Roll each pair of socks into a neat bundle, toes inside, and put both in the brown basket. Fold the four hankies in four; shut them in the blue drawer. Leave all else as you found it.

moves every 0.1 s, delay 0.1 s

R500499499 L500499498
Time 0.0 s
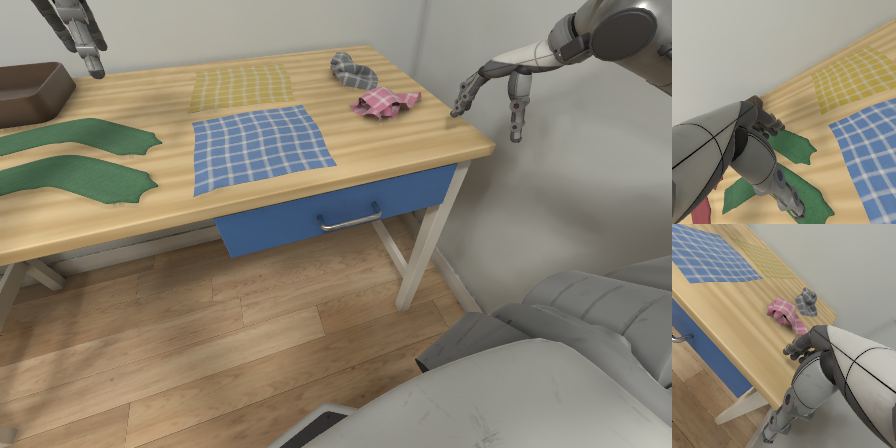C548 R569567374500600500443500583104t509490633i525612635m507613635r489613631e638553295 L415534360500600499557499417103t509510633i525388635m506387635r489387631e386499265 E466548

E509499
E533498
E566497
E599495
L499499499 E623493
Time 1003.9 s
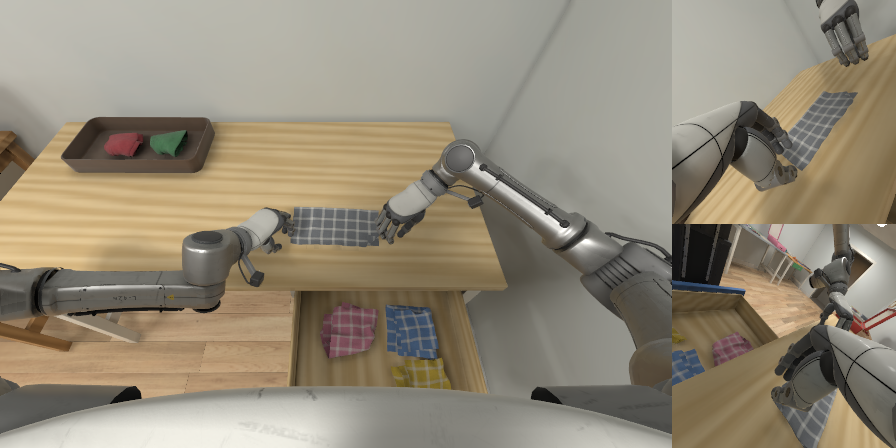C556 R535652344490599494407488465015t516535634i525565635m507567635r489566632e616606290 L466653341513596525452528417026t515470634i525428636m507428635r489428631e365592280 E500556

R493501506501516499500t500506498i500497499m500498499
R493502505501515499500t499500500i500500499m500499500
R493502505501515498500t500500501i500501500
R493502505501516498500
R493502505501516499500
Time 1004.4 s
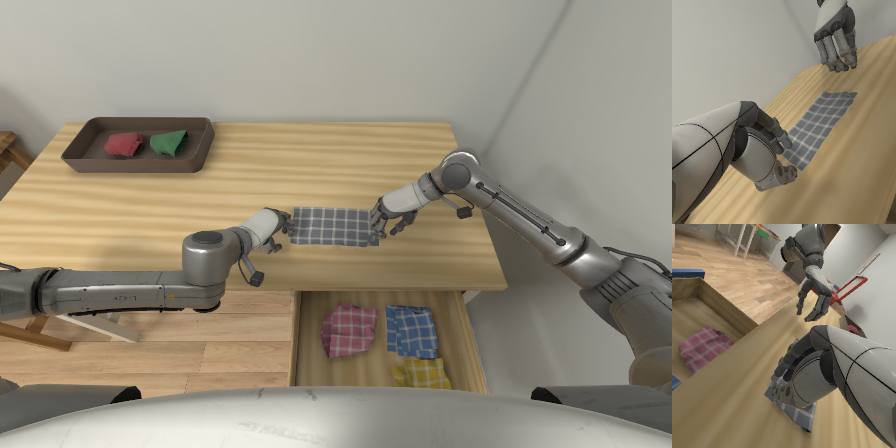C556 R531653348492600498401492494013t516536634i525565635m507565635r489566632e615610286 L466653341513596524452528417026t515470634i525428636m507428635r489428631e365592280 E500556

R493502505501515499500
R493503506501515498500
R492503506500516498500
R492503506500516499500
R492504506500515499500
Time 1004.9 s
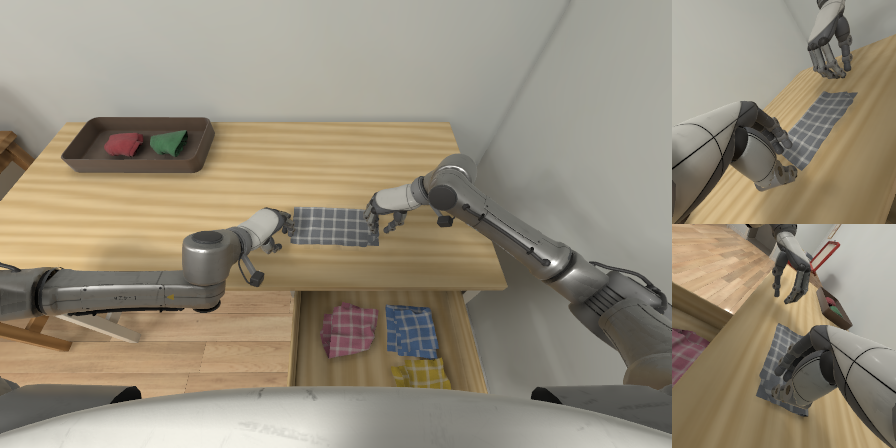C556 R527655352495600500403495524013t516536635i525565635m507565636r489566632e611616282 L466653341513596525452528417026t515470634i525428636m507428635r489428631e365592280 E500556

R492505505500515498500
R492506505500516498500
R493507505500516498500
R494508505500515498500
R494509504500515498500
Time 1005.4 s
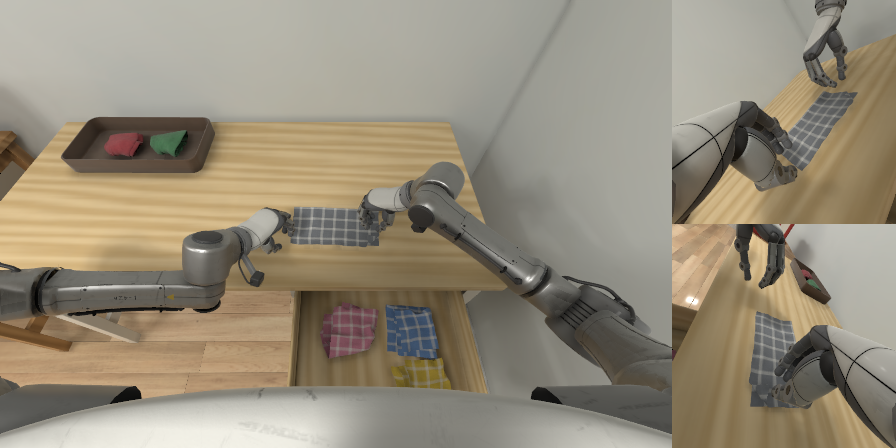C556 R523659356498600500414498551013t516536635i525565635m507565636r489566632e603623279 L466653341513596525452528417026t515470634i525428636m507428635r489428631e365592280 E500556

R495512503500515498500
R496514502500513499500
R498513501501510499500
R499511500501506499500
R500507499500503500500
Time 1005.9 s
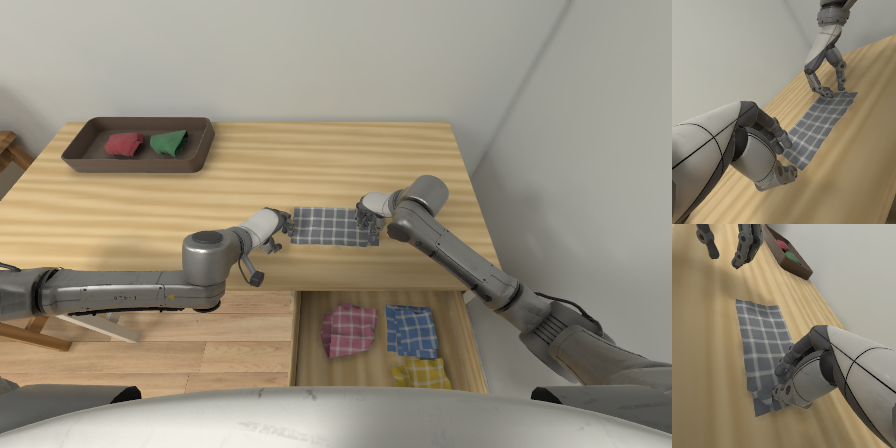C556 R521666357500600500428500570013t516536635i525565635m507565636r489566632e595630275 L466653341513596525452528417026t515470634i525428636m507428635r489428631e365592280 E500556

hold
hold
hold
R500500499
R500502499
R500505499500499499500
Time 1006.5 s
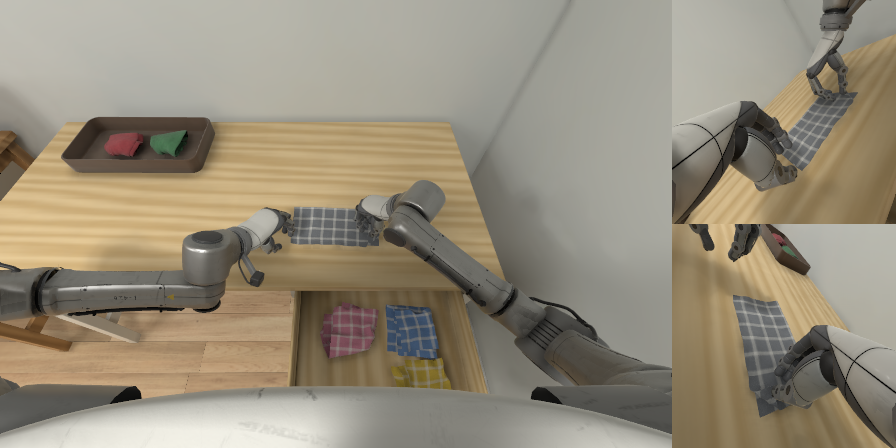C556 R521667357500600500429500571013t516536635i525565635m507565636r489566632e595630274 L466653341513596525452528417026t515470634i525428636m507428635r489428631e365592280 E500556

R501506499
R501505500
R500504499
R500502499
hold
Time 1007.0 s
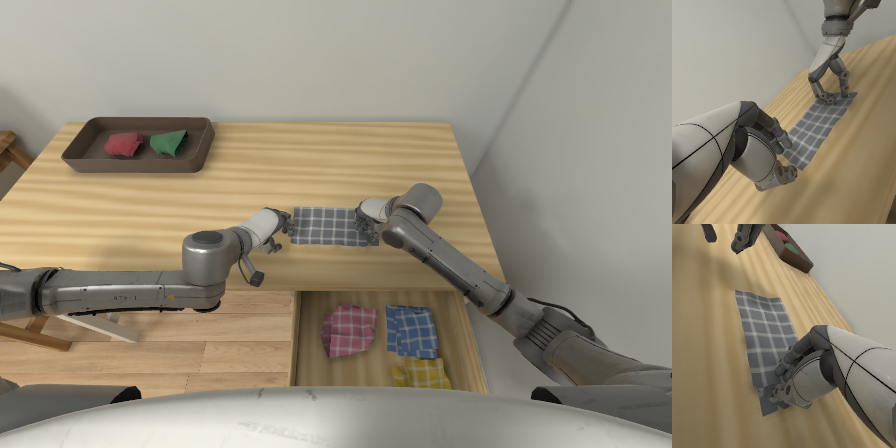C556 R521670357501600500429501570013t516536635i525565635m507565636r489566632e594631274 L466653341513596525452528417026t515470634i525428636m507428635r489428631e365592280 E500556

hold
hold
hold
R501500499
hold
hold
R500500499t500500499
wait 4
R501500498t499495500i500504500m500504500r500504500
R502500497t498491500i500508500m500508500r500507500
R503500497t498486500i500510500m500511500r500510500
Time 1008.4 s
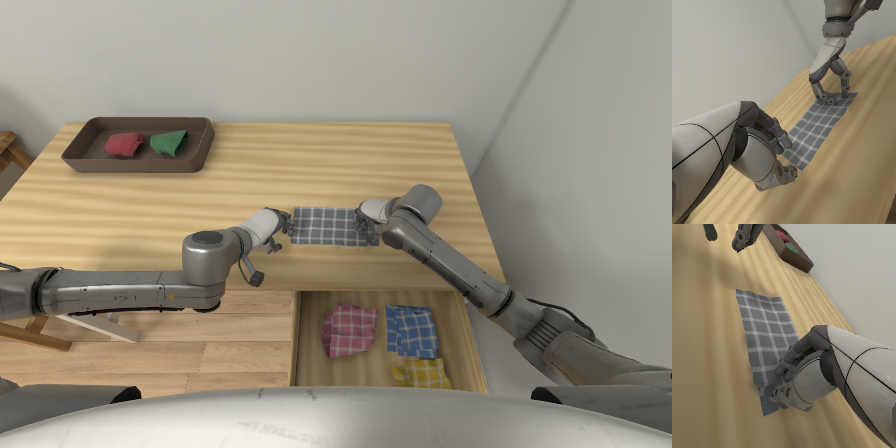C556 R521671357501600500429501570019t516533634i525568635m507568635r489570632e594631273 L466653341513596525452528417026t515470634i525428636m507428635r489428631e365592280 E500556

R503500497t497483500i500511500m500512500r500511500
R503500497t497481499i500512500m500513500r500511500
R503501497t497484499i500513500m500513500r500508500
R503501497t499497500i500510500m500511500
R503500497t501504501i500507500
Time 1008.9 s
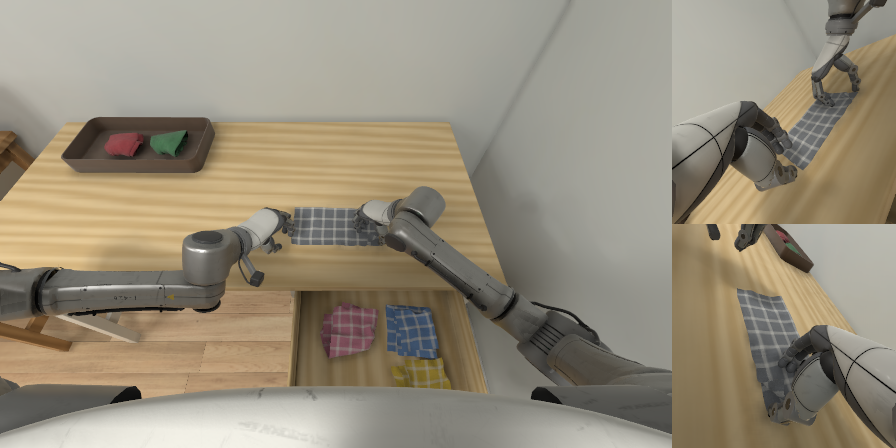C556 R522671356501600500429500570059t512510633i524585635m507586635r489584632e596631272 L466653341513596525452528417026t515470634i525428636m507428635r489428631e365592280 E500556

R502500497t501507501i501504500
R502501497
R503501497i501500500m499500500
R503501496m499498501
R503501496i500498501m500497501
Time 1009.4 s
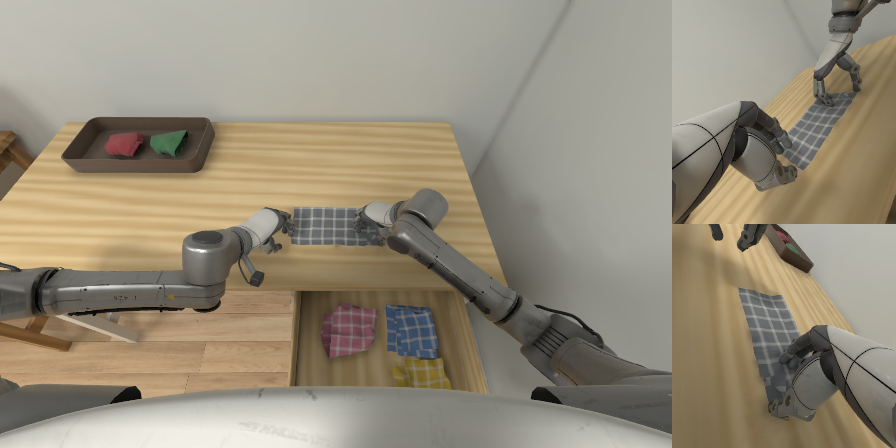C556 R524671355500600500429500570056t513517634i525589635m506590635r489584632e597631271 L466653341513596525452528417026t515470634i525428636m507428635r489428631e365592280 E500556

R503501497499500499500i500497501m500496501
R503501497i499496500m500496500
Rm500496500
Ri499496500m500496500
Ri500497500
hold
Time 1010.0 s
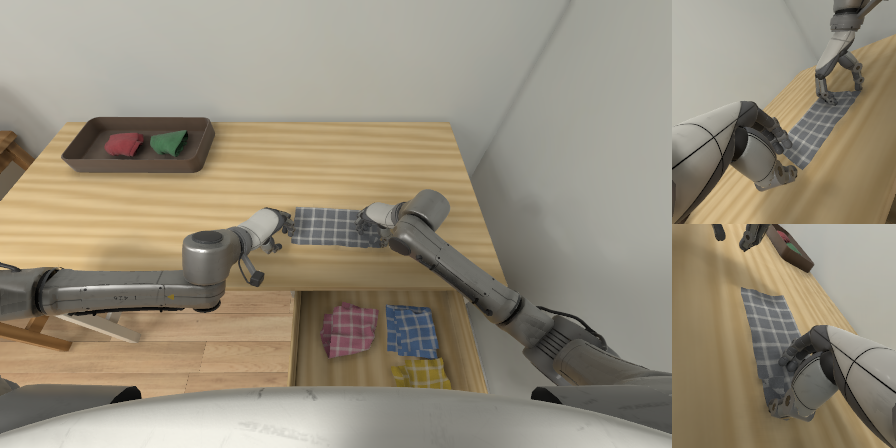C556 R524671354501600500429501570050t513517634i525584635m506584635r489584632e597631270 L466653341513596525452528417026t515470634i525428636m507428635r489428631e365593280 E500556

hold
R501499500m501499500
R503499500499500499500
R504498501498501499500
R505497501497501498500i500501500m500501500
R505498500
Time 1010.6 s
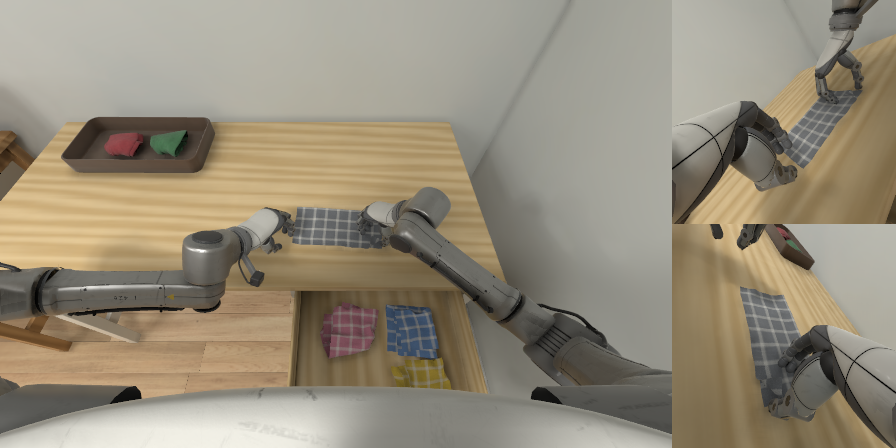C556 R526670354503600497430504571049t513517634i525583635m507583635r489584632e598630272 L466653341513596525452528417026t515470634i525428636m507428635r489428631e365592280 E500556

R506499499499500499500
R507500497
R507499497
R506499496
R505500495
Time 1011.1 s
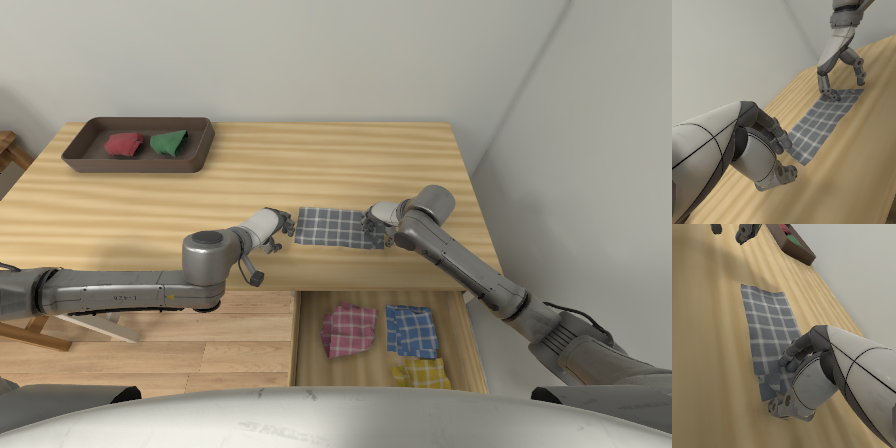C556 R529670354504600496430505571050t513517634i525584635m507584635r489584632e600629271 L466653341513596525452528417026t515470634i525428636m507428635r489428631e365592280 E500556

R505500494
R505499494
R505500494
R504500494
R504499494
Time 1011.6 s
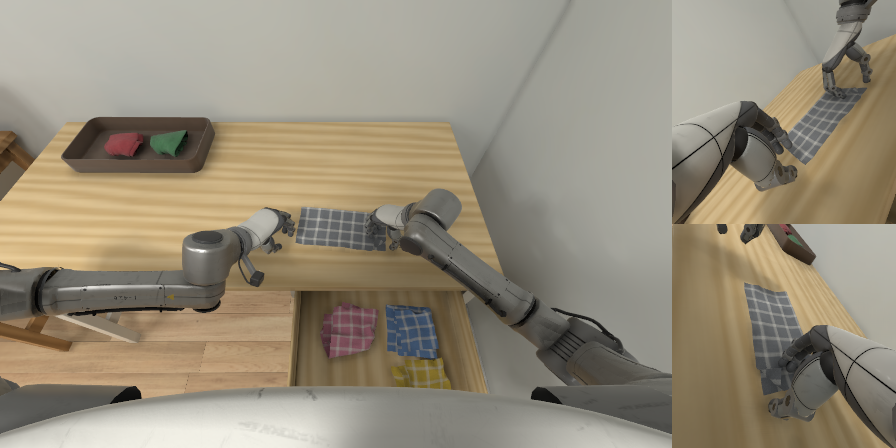C556 R531670351503600496430505571050t513517634i525584635m507584635r489584632e602629268 L466653341513596525452528417026t515470634i525428636m507428635r489428631e365592280 E500556

R505499494
R505499494
R505498494
R505498494
R504497495
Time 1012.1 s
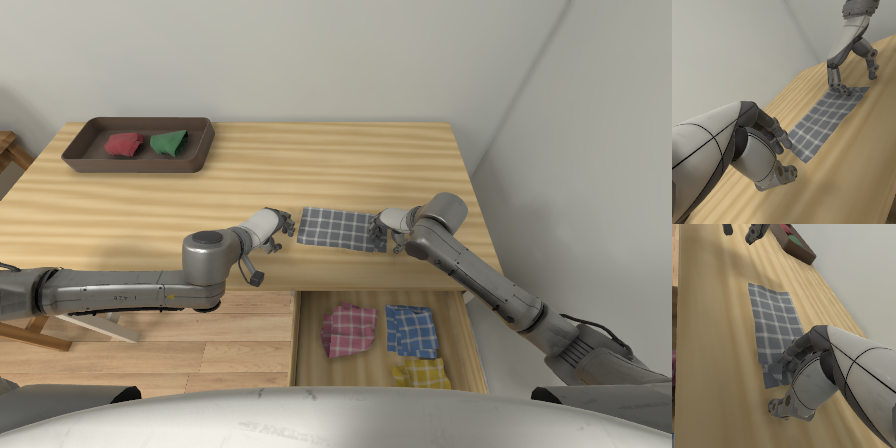C556 R534670348504600496430505571050t513517634i525584635m507584635r489584632e605629265 L466653341513596525452528417026t515470634i525428636m507428635r489428631e365592280 E500556

R504496495
R505497495
R505498495
R505498495
R505499494
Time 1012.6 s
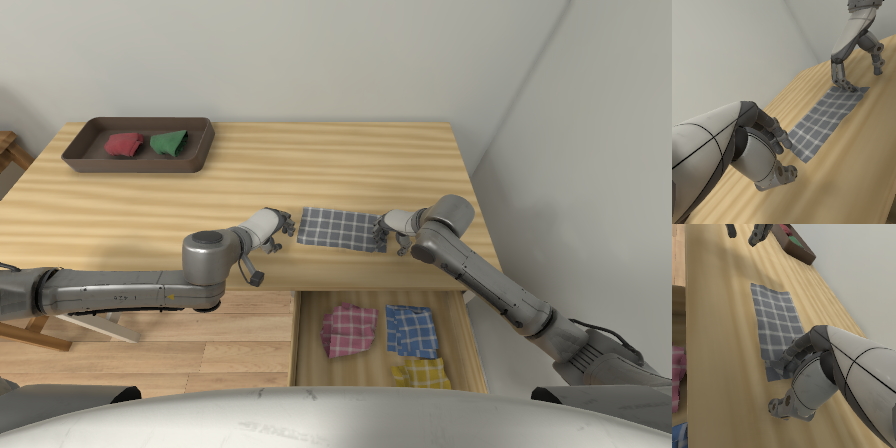C556 R536669346504600496430505571050t513517634i525584635m507584635r489584632e607628263 L466653341513596525452528417026t515470634i525428636m507428635r489428631e365592280 E500556

R505500494
R505500494
R505499494
R505499494
R505500494
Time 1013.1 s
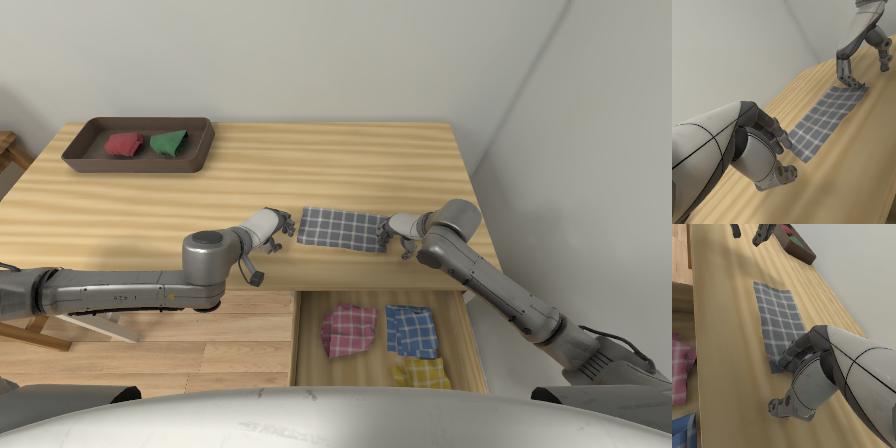C556 R539669343504600496430505571050t513517634i525584635m507584635r489584632e609627260 L466653341513596525452528417026t515470634i525428636m507428635r489428631e365592280 E500556

R505500495
R505499496
R505498496
R505496497501500501500
R505495497502500501500
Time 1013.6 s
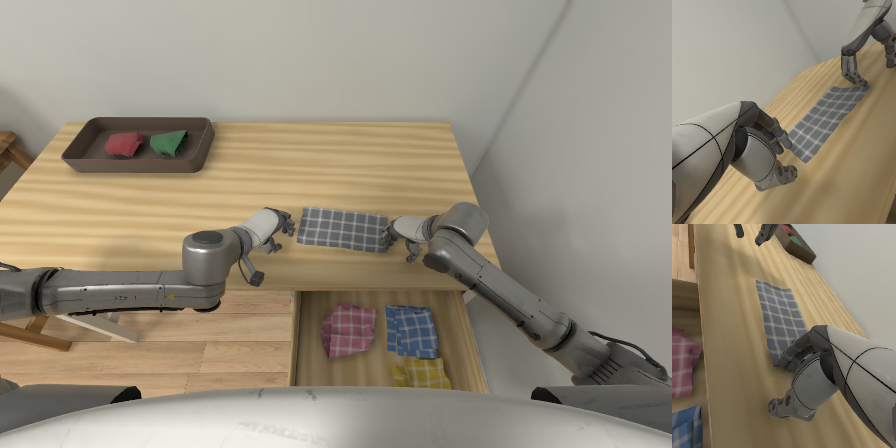C556 R541668341503600497430504571050t513517634i525584635m507584635r489584632e612626258 L466653341513596525452528417026t515470634i525428636m507428635r489428631e365592280 E500556

R504494497502500501500
R504493498501500501500
R503493499501500501500
R503494499
R502494498500500501500
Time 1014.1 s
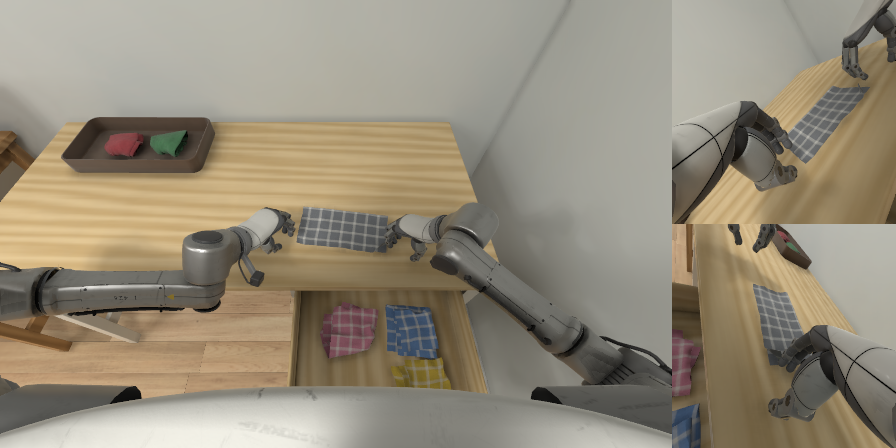C556 R543665341501600499430502571050t513517634i525584635m507584635r489584632e614625256 L466653341513596525452528417026t515470634i525428636m507428635r489428631e365592280 E500556

R502494498500500501500
R502496499
R501498500501500500500
hold
R500499499
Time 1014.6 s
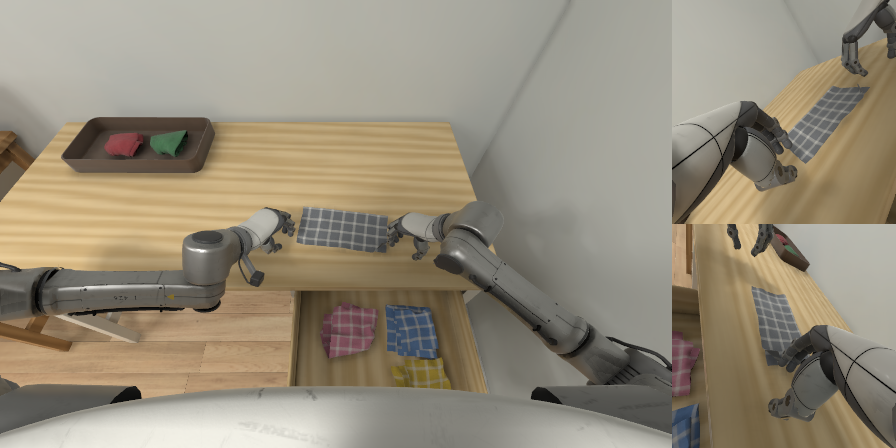C556 R544664341500600500429500571050t513517634i525584635m507584635r489584632e615625256 L466653341513596525452528417026t515470634i525428636m507428635r489428631e365592280 E500556

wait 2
R499498500
R497497500
R494497501499500500500
R493496502
R493496503499500499500
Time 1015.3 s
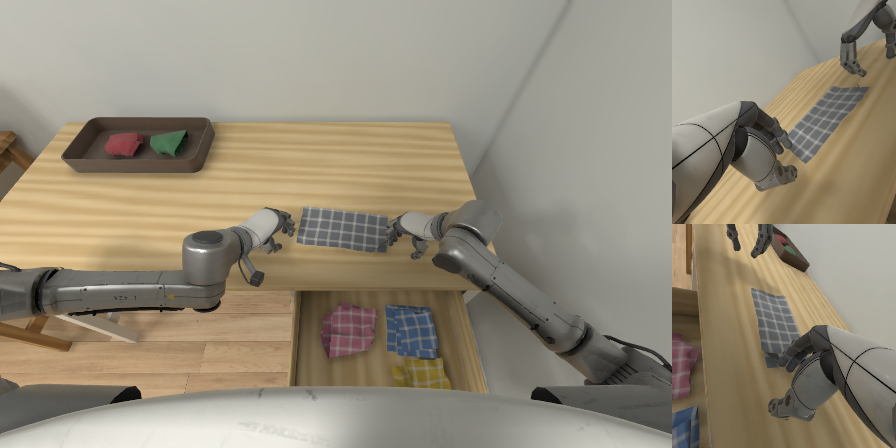C556 R542663341500600499429501571050t513517634i525584635m507584635r489584632e614625258 L466653341513596525452528417026t515470634i525428636m507428635r489428631e365592280 E500556

R492497502
R492497502
R492497503499500499500
R493498503
R493499503499499499500
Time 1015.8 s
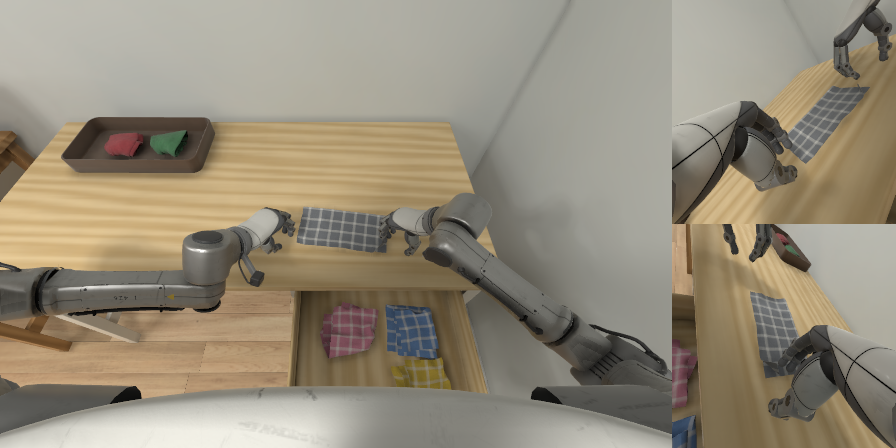C556 R538661343502600497430504571050t513517634i525584635m507584635r489584632e610626263 L466653341513596525452528417026t515470634i525428636m507428635r489428631e365592280 E500556

R494501503
R495504502
R497506501
R499507500
R502506498
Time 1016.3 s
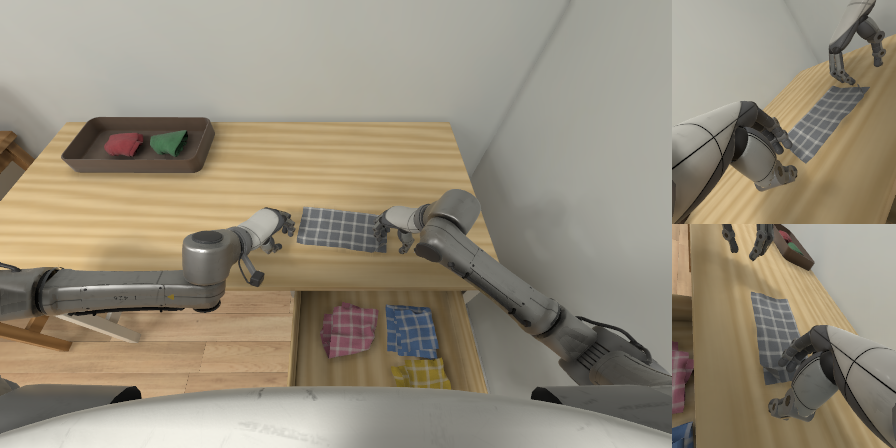C556 R535664345503600496429505570050t513517634i525584635m507584635r489584632e608627264 L466653341513596525452528417026t515470634i525428636m507428635r489428631e365592280 E500556

R504505496
R506504495
R506504494
R505503494
R505504494
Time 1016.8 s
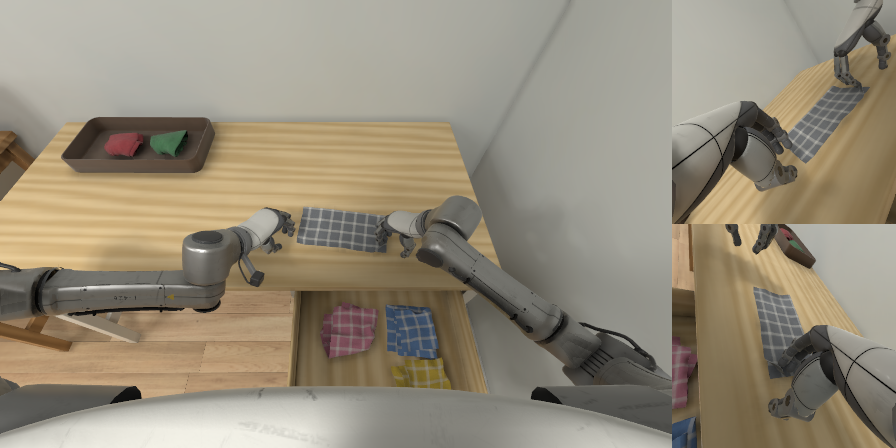C556 R537667343503600496429505570050t513517634i525584635m507584635r489584632e610627261 L466653341513596525452528417026t515470634i525428636m507428635r489428631e365592280 E500556

R505505494
R505505494
R504504496
R502503498
hold
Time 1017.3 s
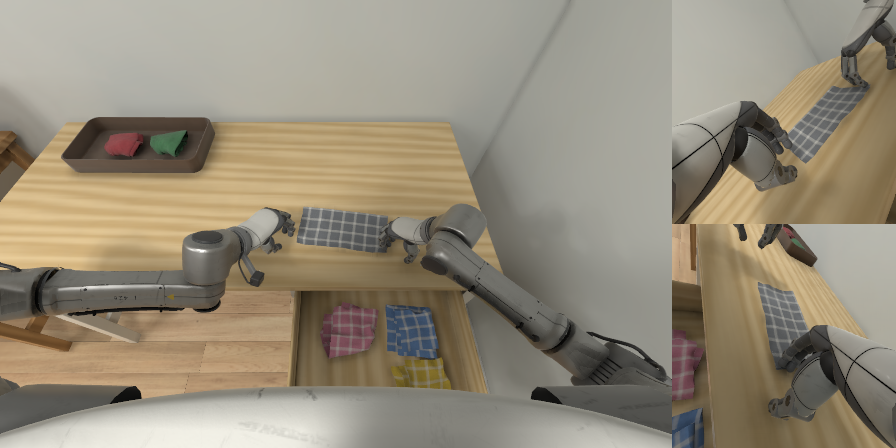C556 R539669341503600497429504570050t513517634i525584635m507584635r489584632e611627258 L466653341513596525452528417026t515470634i525428636m507428635r489428631e365592280 E500556

R500500498
hold
hold
hold
R501500499
R501501500
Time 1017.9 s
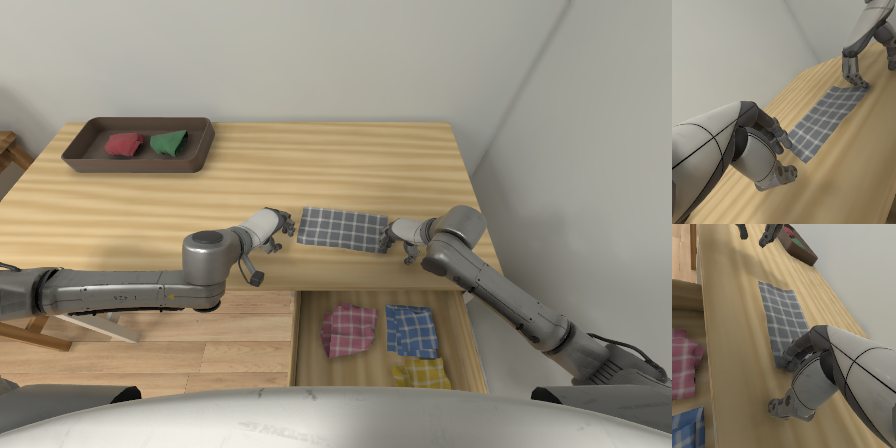C556 R540670340503600497429505570050t513517634i525584635m507584635r489584632e611627258 L466653341513596525452528417026t515470634i525428636m507428635r489428631e365592280 E500556

hold
R500500499
hold
R500501499
R500501499
R500501499
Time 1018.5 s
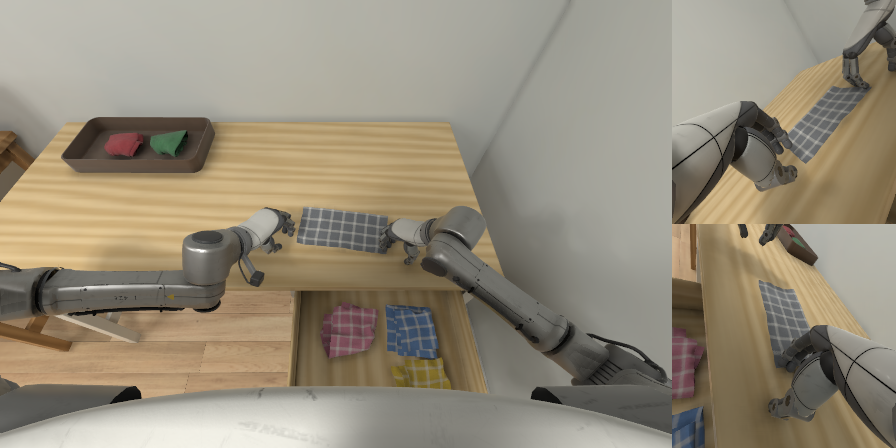C556 R540671341503600497429504570050t513517634i525584635m507584635r489584632e611627258 L466653341513596525452528417026t515470634i525428636m507428635r489428631e365592280 E500556

hold
hold
R504499495499501499500i500501500
R508496491
R512488492501502500500
R514480496502503502500
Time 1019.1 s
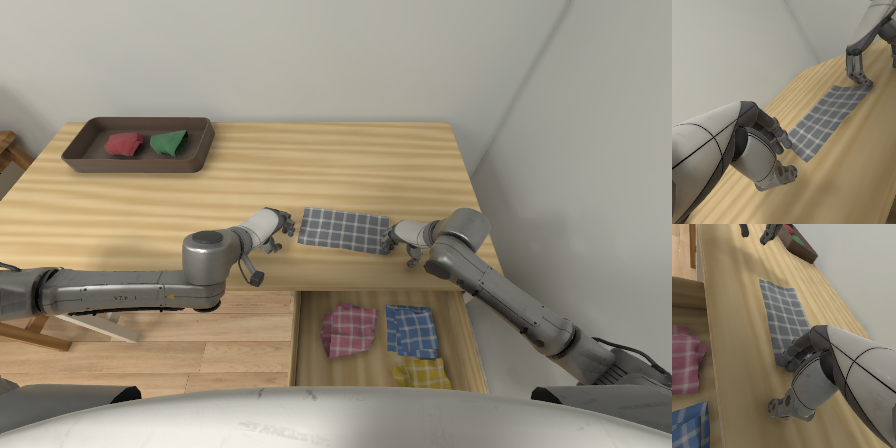C556 R543668338503600497430505572051t513517634i525584635m507584635r489584632e614626255 L466653341513596524452528417026t515470634i525428636m507428635r489428631e365592280 E500556

R515477497502504502500
R516477499503505502500
R517479502503506502500
R519481504502507502500
R520483507502508502500
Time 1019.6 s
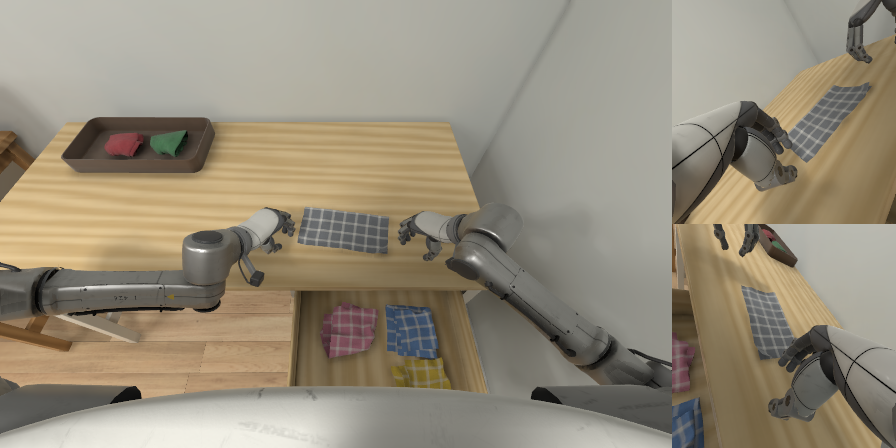C556 R552657339499600501438498578051t513517634i525584635m507584635r489584632e620622250 L466653341513596525452528417026t515470634i525428636m507428635r489428631e365592280 E500556

R521485509502508501500
R520486511502508501500
R520486513503508501500
R519487513503507501500
R519487513502507501500
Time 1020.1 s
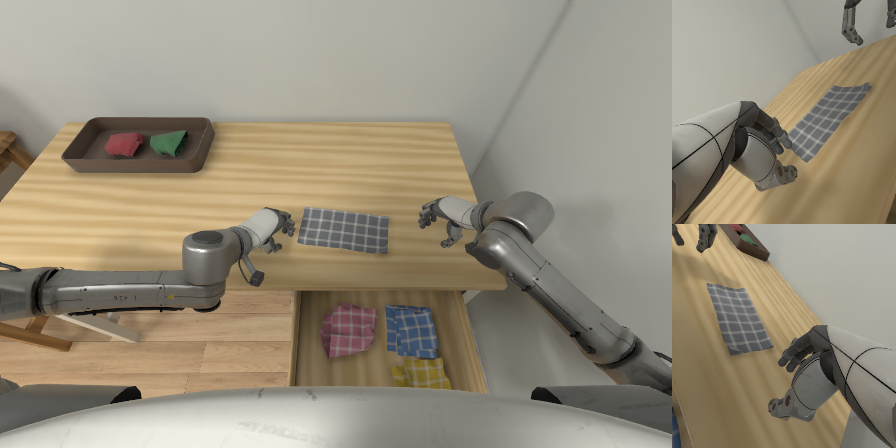C556 R562649346497600506450493586051t513517634i525584635m507584635r489584632e623620249 L465653341513596525452528417026t515470634i525428636m507428635r489428631e365592280 E500556

R518486514502508501500
R517485515503508501500
R515484515503509501500
R514483515503511501500
R513484516503511500500
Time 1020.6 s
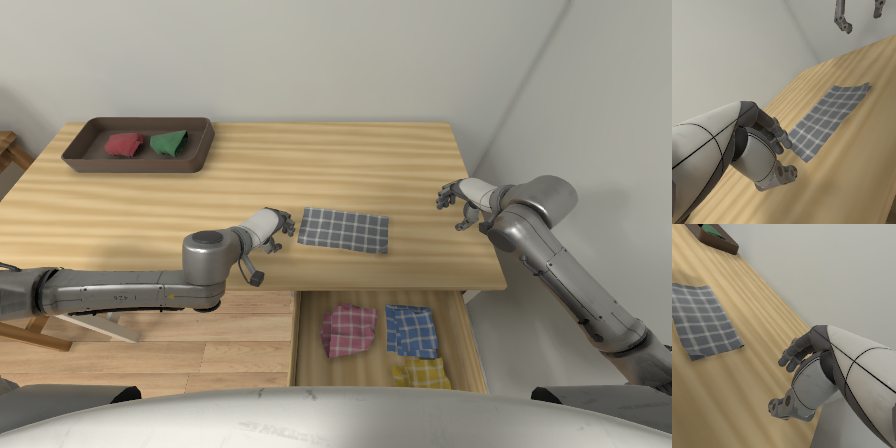C556 R571641355495599511466488593051t513517634i525584635m507584635r489584632e622619252 L465653341513596525452528417026t515470634i525428636m507428635r489428631e365592280 E500556

R513484517502511500500
R512484517502510500500
R510484517503510500500
R508487514503508500500
R505491510502506500500
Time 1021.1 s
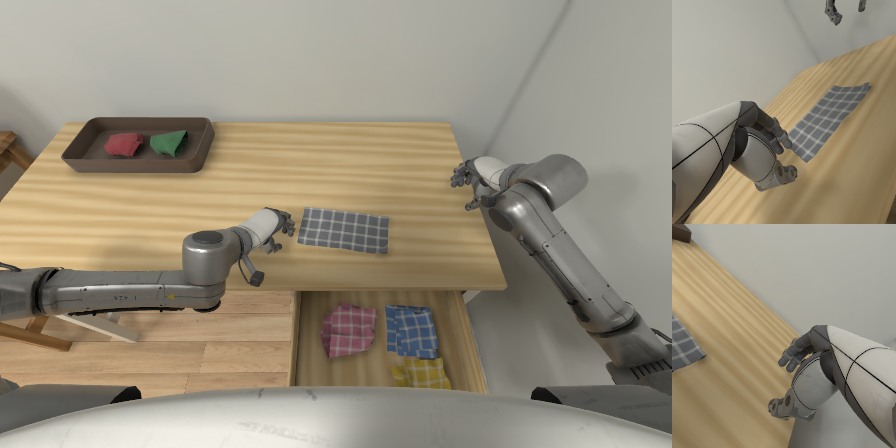C556 R578633364497599516484484597051t513517634i525584635m507584635r489584632e619620258 L465653341513596525452528417026t515470634i525428636m507428635r489428631e365592280 E500556

R502495505
hold
hold
hold
L503499501499503500500t499504500i500496500m500497500r500496500
L506499503498507501500t499507500i500493500m500493500r500493500
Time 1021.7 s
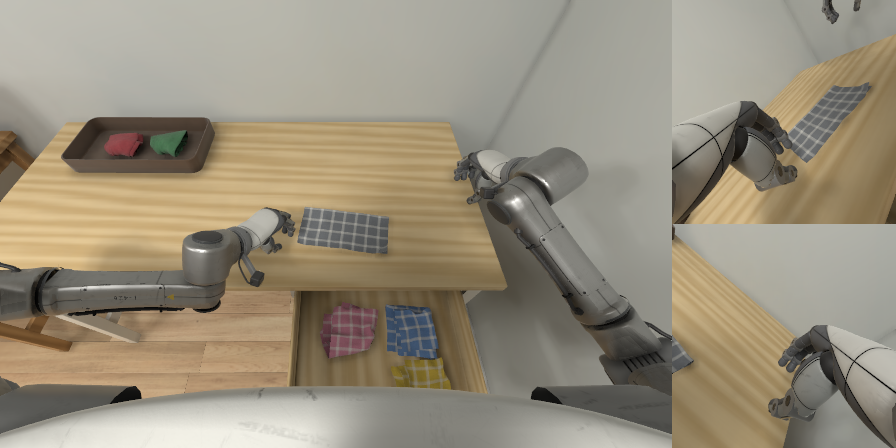C556 R578632366498599516486483598051t513517634i525584635m507584635r489584632e619620260 L466653341513596524452528417026t515470634i525428636m507428635r489428631e365592281 E500556

L510500506498511502500t498510500i500490500m500490500r500490500
L514500508498514502500t498511500i500489500m500489500r500489500
L516500508497516502500t498511500i500489500m500489500r500489500
L516501508497516503500t498511500i500489500m500489500r500489500
L516501508497515503500t498511500i500489500m500489500r500489500
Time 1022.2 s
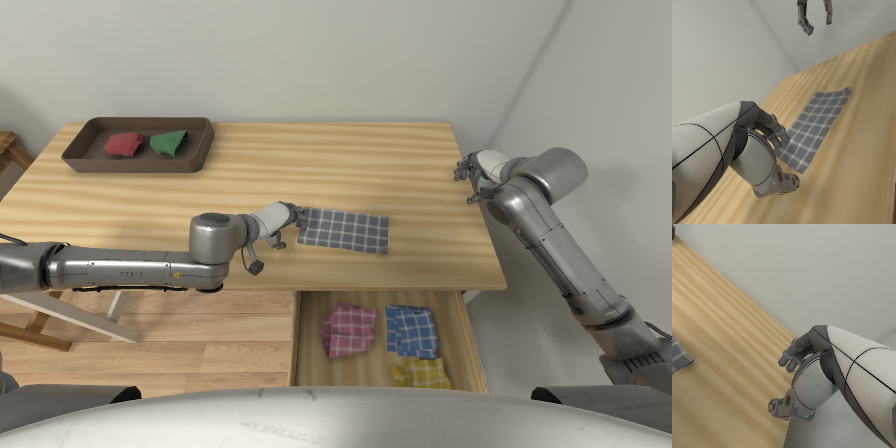C556 R578632366498599516486483598051t513517634i525584635m507584635r489584632e619620260 L473654345515598517432522430056t513485634i525413636m507413635r488412631e369584293 E500556

L517501508497515502500t498511500i500489500m500489500r500489500
L517501508497516502500t498511500i500489500m500489500r500489500
L517502508497516503500t498511500i500490500m500489500r500489500
L518502509498515503500t499509500i500491500m500491500r500491500
L519502509498515503500
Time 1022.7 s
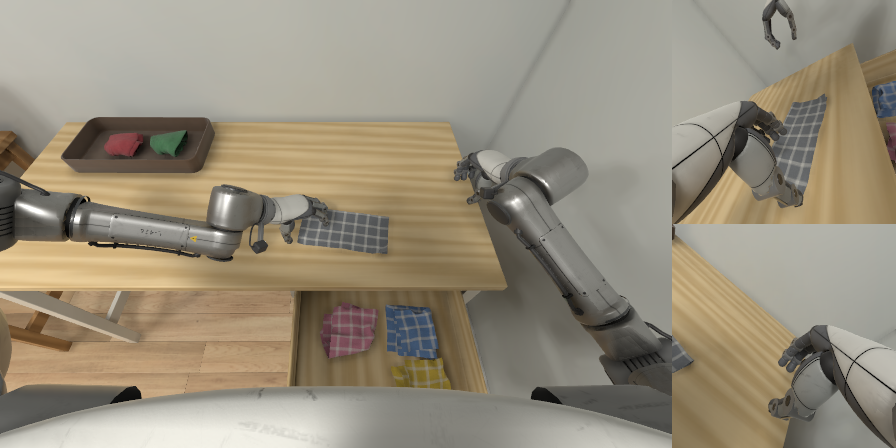C556 R578632366498599516486483598051t513517634i525584635m507584635r489584632e619620260 L482655349513599507414515452092t510503634i525395636m507395636r488394632e379572310 E500556

L520502509498515503500
L521502510499515504500
L523503510499515504500
L524504510499515504500
L524505510500515504500
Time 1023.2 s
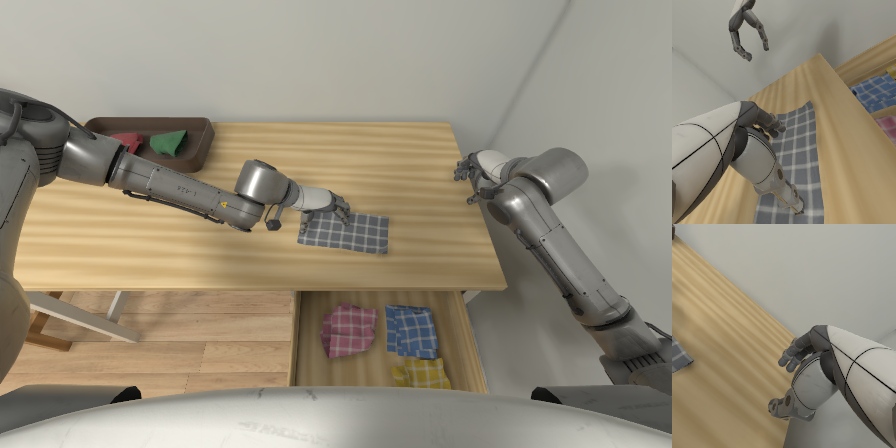C556 R578632366498599516486483598051t513517634i525584635m507584635r489584632e619620259 L493658355508600502403508479099t509506634i525391636m507392636r488391632e401556328 E500556

L522505509500515504500
L519506507499515504500
L516509506499514504500
L512514505500512503500e543501507
L508517503500509502500e530512503
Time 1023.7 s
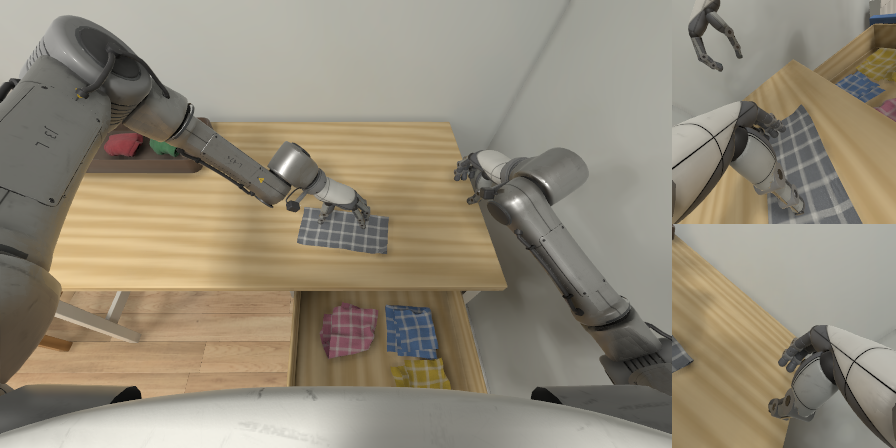C556 R578632366498599516486483598051t513517634i525584635m507584635r489584632e618620259 L504662360501600500400501506099t509506634i525391636m507392636r488391632e428548336 E500556

L503517500500505501500
L501514499500503500500
L500508499
hold
L499499498
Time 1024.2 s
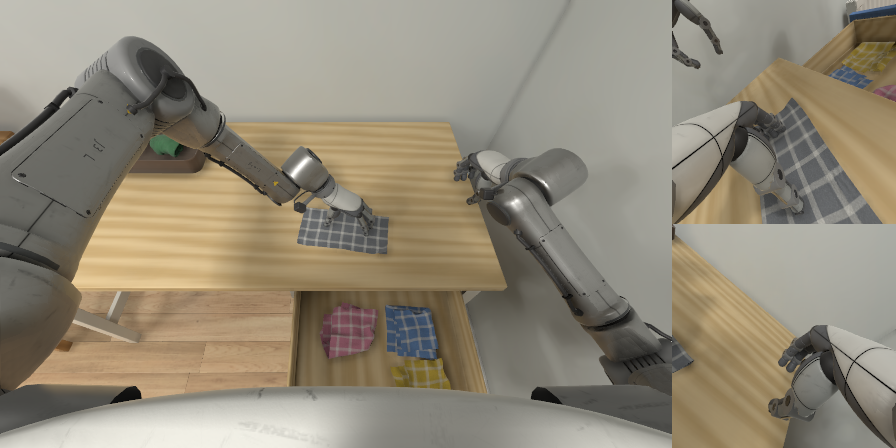C556 R578633366498599516486483598051t513517634i525584635m507584635r489584632e618621259 L506670361500600499401500514099t509506634i525391636m507392636r488391632e433554336 E500556

hold
hold
L499500499
hold
L499501499
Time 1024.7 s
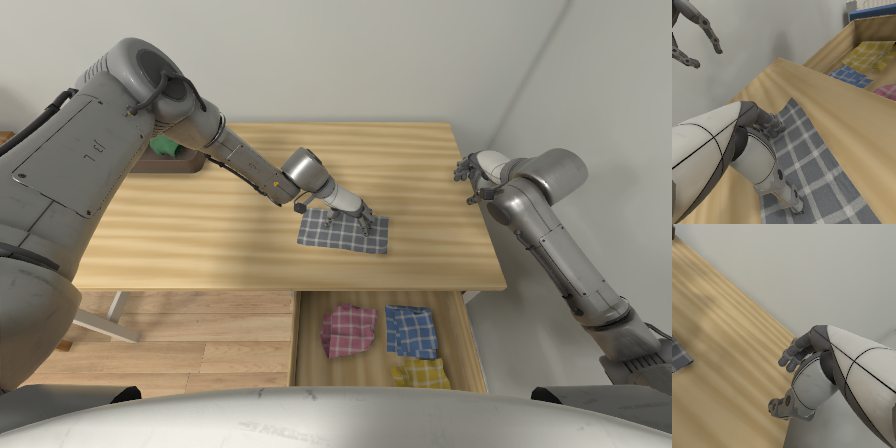C556 R578633366498599516486483598051t513517634i525584635m507584635r489584632e618621259 L506670361500600499401500514099t509506634i525391636m507392636r488391632e433554336 E500556

hold
L499501499
L499501499
L499501499
L499501499
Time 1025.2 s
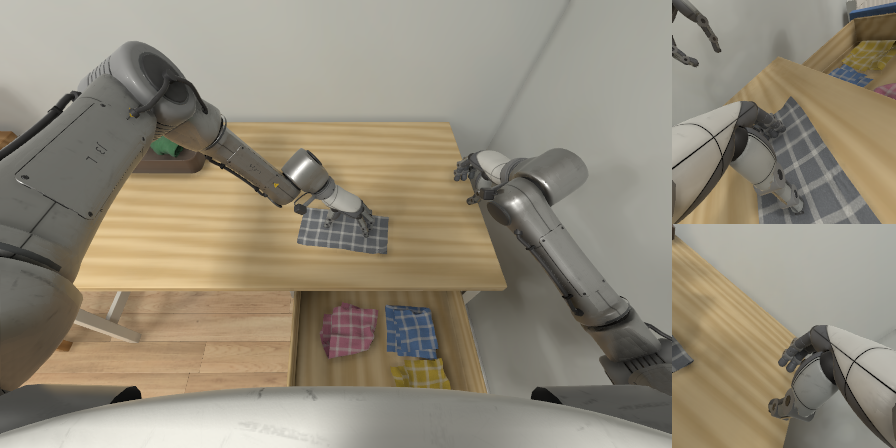C556 R578633366498599516486483598051t513517634i525584635m507584635r489584632e618621259 L506671361500600499401500514099t509506634i525391636m507392636r488391632e433555336 E500556

hold
hold
Lt500497501i500502501m500501500r500502500
Lt500491502i500505501m500503500r500505500
Lt500486502i499508501m500504500
Lt499488502
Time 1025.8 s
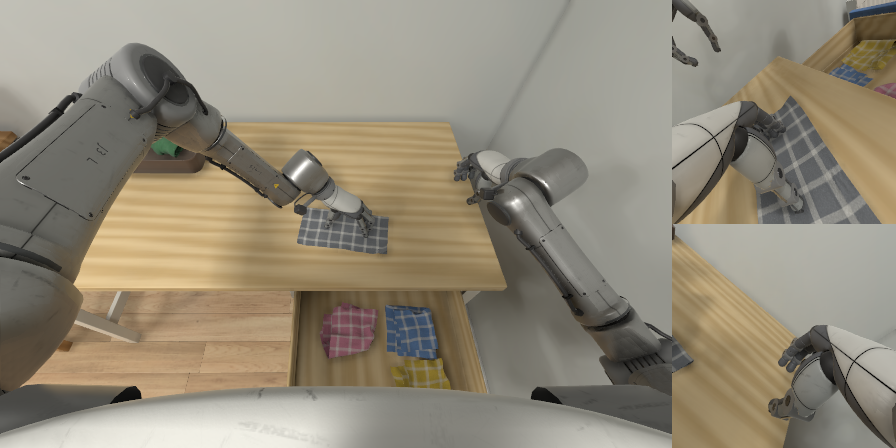C556 R578633366498599516486483598051t513517634i525584635m507584635r489584632e618621259 L506671361500600499401500514091t510501636i525395637m507393635r488394632e433555336 E500556

L499500499t499493500m500503500r500502500
L499501498500498500500t499499499r500502500
L498501497500496500500t498503499i500498500m499500500
L498500495500494500500t498505498i501498499r500502500
L498501494501492500500t499505499i501498499r500502500
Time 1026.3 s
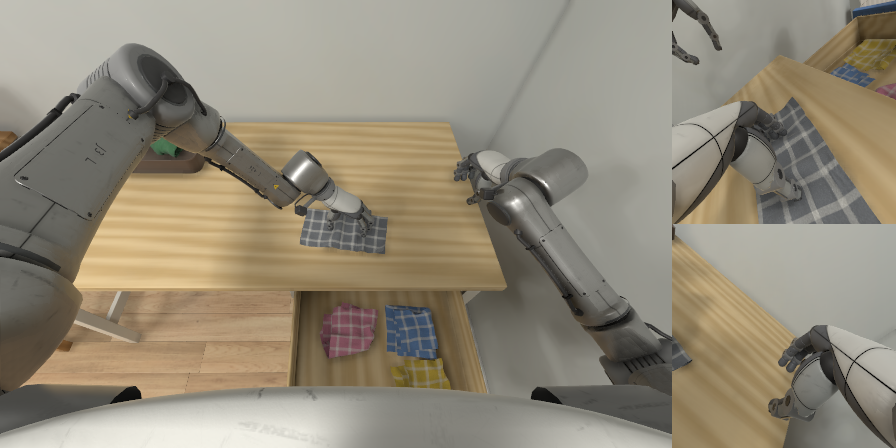C556 R578633366498599516486483598051t513517634i525584635m507584635r489584632e618621259 L505671360499600499400500510083t511496636i524398637m506395635r488397632e431555336 E500556

L498501494501491499500t499504499i501498499
L497501494500491499500m500501500r500502500
L498501494500492500500
L498501494500492500500t499502499
L498501494500491500500
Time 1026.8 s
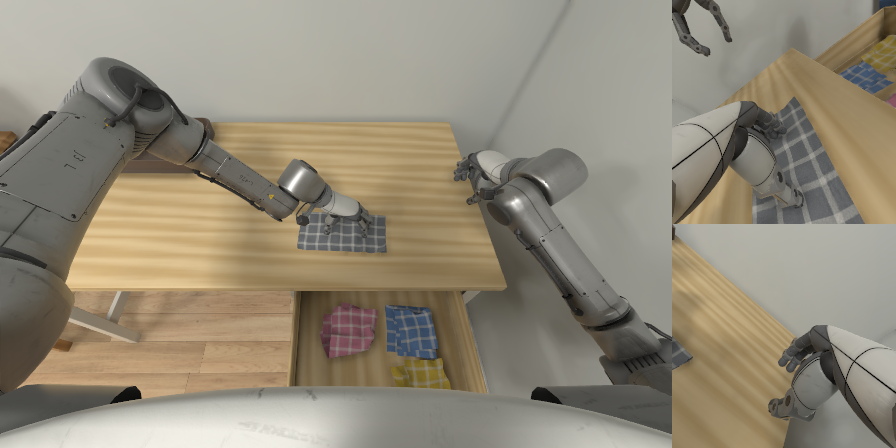C556 R578633366498599516486483598051t513517634i525584635m507584635r489584632e618621259 L505671358500600500400500494089t510501635i525396636m506395635r489400631e422560334 E500556

L497501494501491500500i500499500
L497501494501491500500
L497502495500491500500
L498502495500491500500
L498501494500491500500
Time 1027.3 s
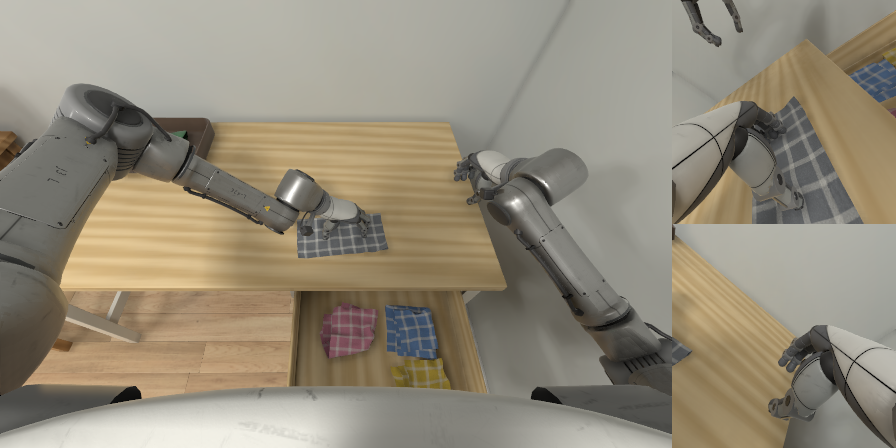C556 R578633366498599516486483598051t513517634i525584635m507584635r489584632e618621259 L504672356501600500403501477092t510502634i525395636m506394635r489400631e413568330 E500556

L498502494500492500500
L497502494500492500500
L497502495500493500500
L498502496500495500500
L499502497500497500500
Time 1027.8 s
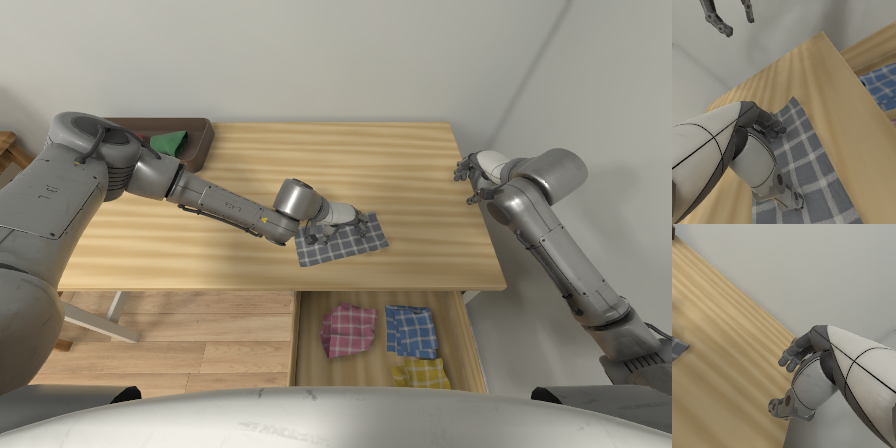C556 R578633366498599516486483598051t513517634i525584635m507584635r489584632e618621259 L504672353501600501407501464092t510503634i525395636m506394635r489400631e408574327 E500556

L499502498
hold
hold
L498502499500499500500
L498501499500497500500
L498501498500495500500
